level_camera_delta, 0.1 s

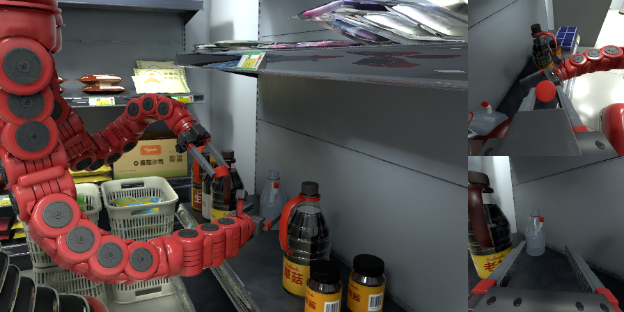R 90 409 1043, 45 6 89, 89 6 -45, 80. L -39 287 1028, 60 61 -52, -70 8 -71, 40. Camera 532, 0 24 97, 100 -1 0

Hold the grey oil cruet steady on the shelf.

R513501564486482500500 L500499500500501499460
